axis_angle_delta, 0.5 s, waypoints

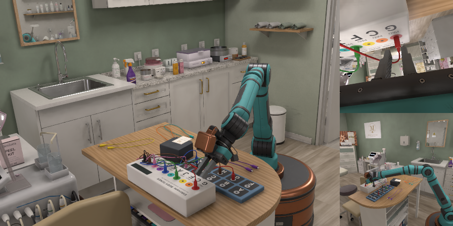R 1008 301 122, 78 -11 -61, 14 99 1, 20. Base. Camera 1858 1048 740, -65 -69 -32, -71 70 -6

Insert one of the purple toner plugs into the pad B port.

position: -12.1 -1.0 1.0; rotation: 0.26 0.60 -0.76 40.5; gripper: 2.8
base: 0.0 0.0 0.0
